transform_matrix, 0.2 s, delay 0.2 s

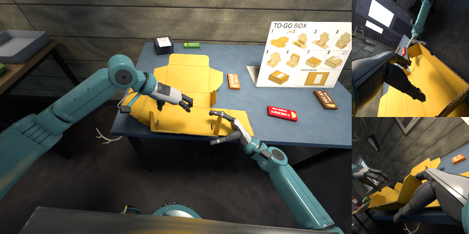R 445 -117 868, 5 99 -12, 98 -2 21, 96, tips 15 -14 122, 21 107 123, 4 108 125. L 477 35 930, 27 -12 -95, 4 99 -11, 92, tips 15 7 125, 21 -100 125, 4 -101 125. Base. Head 4 54. Camera 152 5 1325, 59 4 -81, 7 -100 0
right matrix: -0.208 0.977 0.049 0.445 0.123 -0.024 0.992 -0.117 0.970 0.213 -0.116 0.868; gripper: 0.096; thumb: 0.015 -0.014 0.122; index: 0.021 0.107 0.123; middle: 0.004 0.108 0.125
left matrix: -0.961 0.036 0.273 0.477 0.004 0.993 -0.118 0.035 -0.276 -0.113 -0.955 0.930; gripper: 0.092; thumb: 0.015 0.007 0.125; index: 0.021 -0.100 0.125; middle: 0.004 -0.101 0.125
base: 0.000 0.000 0.000
head: 0.070 0.942

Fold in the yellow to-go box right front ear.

right matrix: -0.208 0.977 0.049 0.445 0.123 -0.024 0.992 -0.123 0.970 0.213 -0.115 0.868; thumb: 0.015 -0.014 0.123; index: 0.021 0.108 0.122
left matrix: -0.970 -0.020 0.240 0.471 -0.025 1.000 -0.019 0.011 -0.240 -0.024 -0.971 0.856
head: 0.072 0.942
